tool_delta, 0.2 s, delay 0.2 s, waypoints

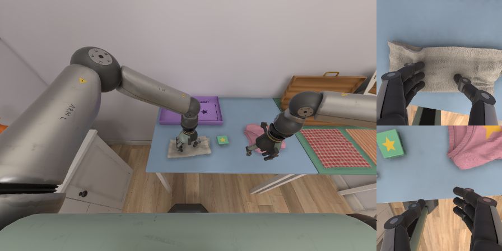R 327 554 264, -1 100 0, 100 1 -1, 56, tips 0 -37 145, 23 36 146, 0 37 146, -23 37 146. L -4 632 350, -4 100 0, 99 4 11, 59, tips 0 39 145, 23 -37 146, 0 -38 146, -23 -37 146. Base. Head 0 52. Camera 1442, 0 79 62, 100 0 0

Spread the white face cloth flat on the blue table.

R500500500499500501499t500500500i500499500m500500500r500499500 L500501512500500500499t500500499i500499500m500499500r500499500 B500500500
